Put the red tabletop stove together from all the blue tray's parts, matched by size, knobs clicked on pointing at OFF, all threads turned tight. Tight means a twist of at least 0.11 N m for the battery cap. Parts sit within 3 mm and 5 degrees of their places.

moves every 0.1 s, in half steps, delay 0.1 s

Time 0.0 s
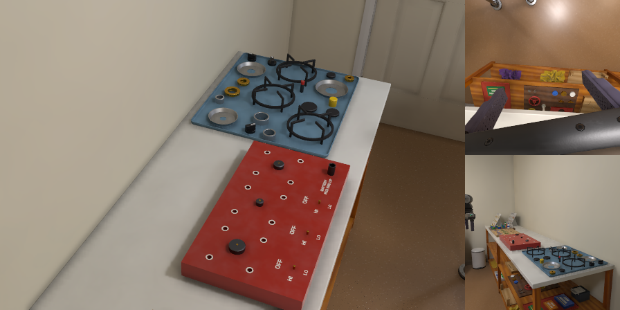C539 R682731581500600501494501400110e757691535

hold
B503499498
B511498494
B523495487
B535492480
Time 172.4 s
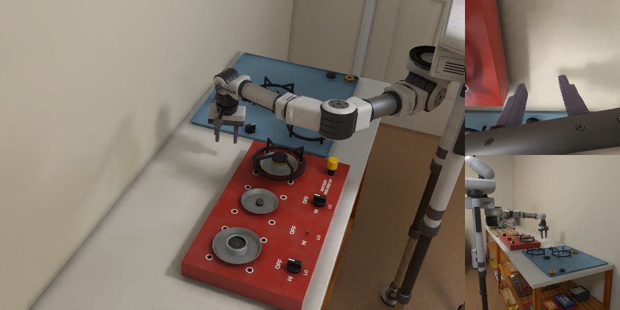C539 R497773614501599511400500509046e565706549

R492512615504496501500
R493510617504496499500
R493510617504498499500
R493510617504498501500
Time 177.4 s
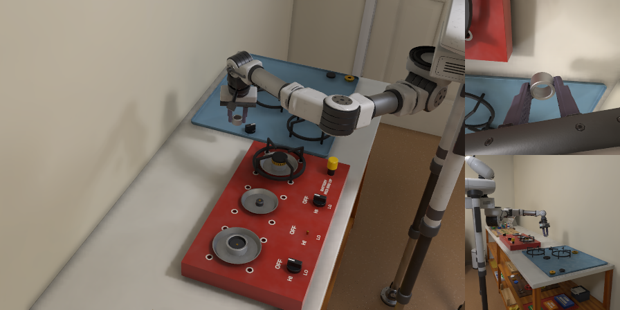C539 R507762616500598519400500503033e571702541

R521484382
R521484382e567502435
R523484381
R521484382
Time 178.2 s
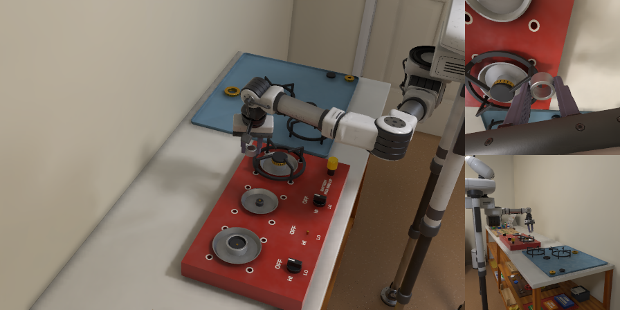C539 R517757569500598519400500503033e598701519

R522508384
R519522389
R517540406
R512554429
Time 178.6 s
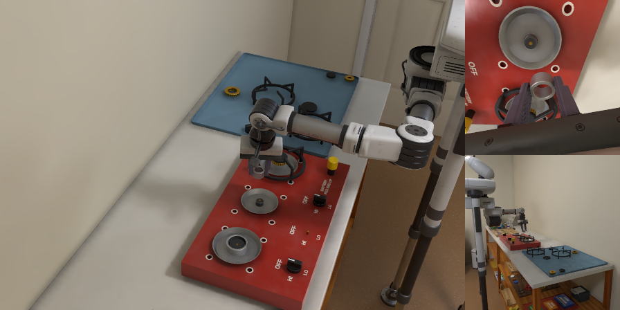C539 R521760547500598520400500503033e608704514

R507556459
R504546481e507528496
R501526496e501520498
R500510498
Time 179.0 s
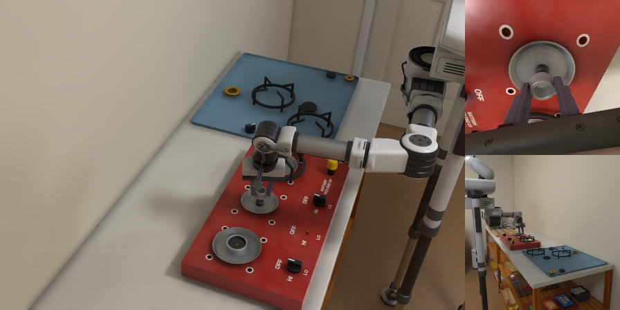C539 R523770542501598519400500503033e611710513

hold
hold
hold
hold
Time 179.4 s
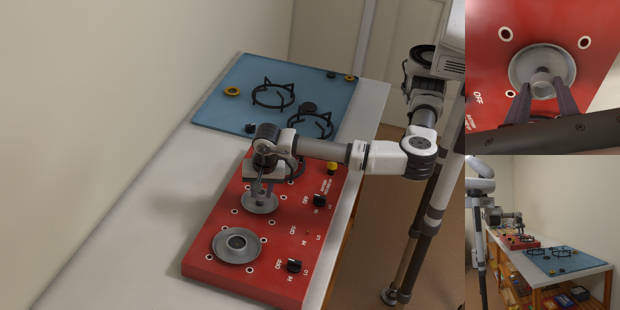C539 R522770541501598519400500503033e610710513

hold
R500504500
R500508500
R500512502
R499510502
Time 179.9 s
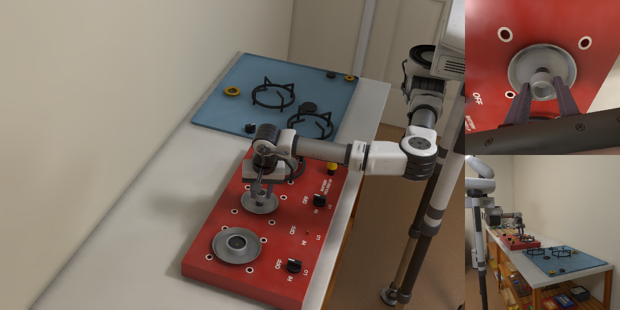C539 R522771541501598519400500503033e610710513

R498510500
R500510500
R500512500
R500512500
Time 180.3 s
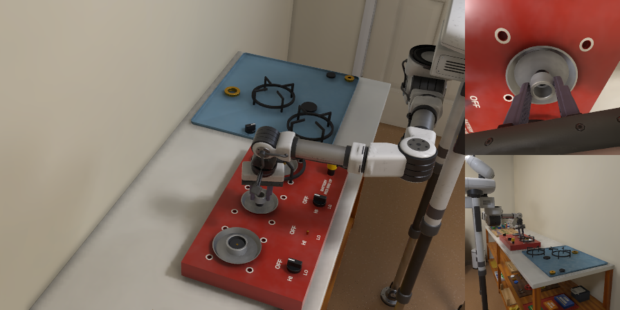C539 R522773542500598519400500503033e610711513

R500510500
R500510500
R500510500
R500510500
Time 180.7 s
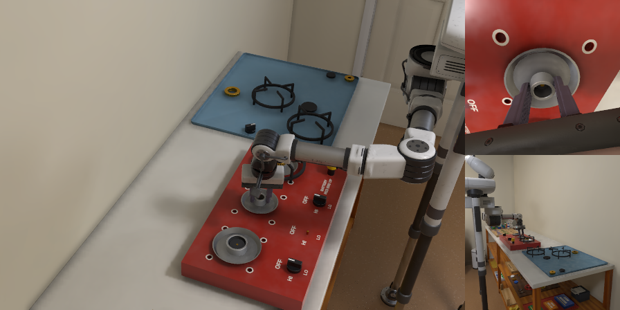C539 R522776542501598519400500503033e610712513

hold
hold
hold
R500500500500500500511
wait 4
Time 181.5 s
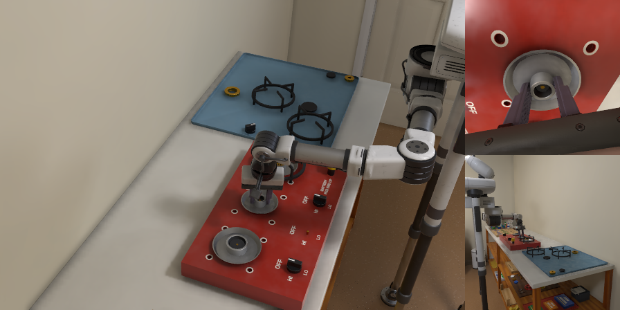C539 R522776542501598519400500503036e610713513

hold
R500490498
R501472494
R500450498
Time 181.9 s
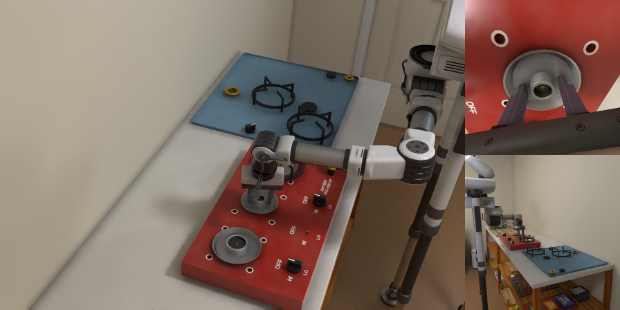C539 R522775542500598519400500503044e610712513

R497432507498500500500
R495432530498502500528
R492440555
R493458582498502499500
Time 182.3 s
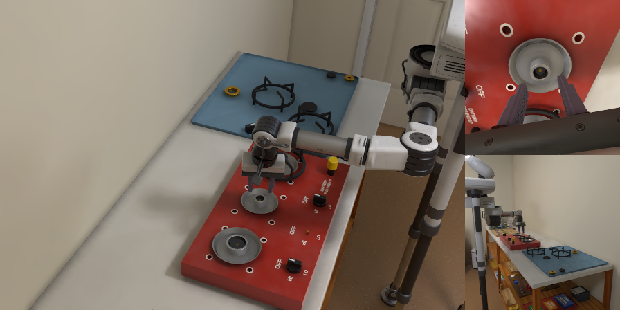C539 R522762545500598518400500504044e608704514

R490472599496502499500
R489486611496504499500
R488496616498504500500
R488504616498504500500
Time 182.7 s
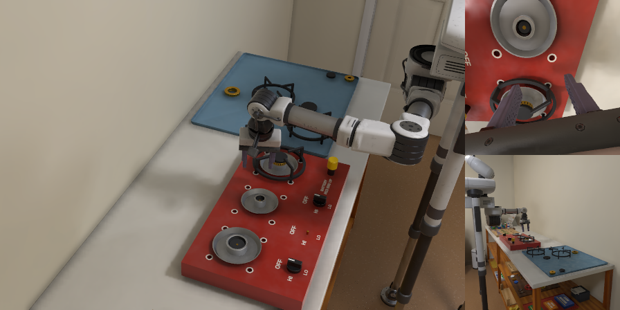C539 R519757565501599516400500505072e599700519

R488508614e439500537
R488510616496502501500e436504542
R490510615496504501500e433500549
R490510615496504501500
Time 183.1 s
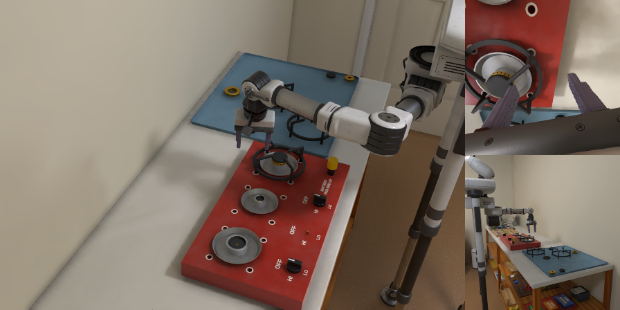C539 R517759588501599513400500507072e586700527

R490510613498504500500
R488510614498504500500
R488510614496504501500
R488512614
